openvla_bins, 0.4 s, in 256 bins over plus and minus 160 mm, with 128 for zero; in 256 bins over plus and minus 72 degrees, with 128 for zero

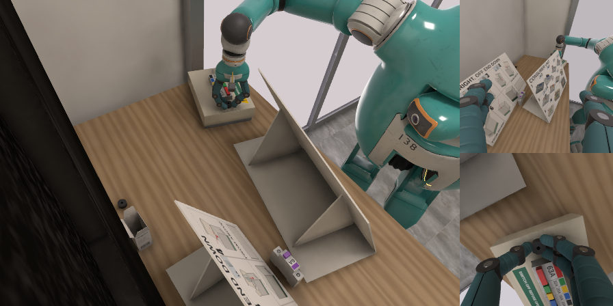R -1 -147 962, -7 63 78, -100 -3 -6, 10, tips 0 -13 145, 12 13 146, -12 14 146. L 401 96 375, -74 -24 63, 63 -58 51, 126, tips 0 75 145, 12 -74 147, -12 -74 147. Base. Camera 739, 7 -62 -78

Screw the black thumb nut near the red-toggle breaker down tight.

128 128 128 127 133 134 26 128 110 136 128 140 133 128 142 133 128 128 128 128 128 128 255 128 128 128 128 128 128 128 128 128 128 128 128
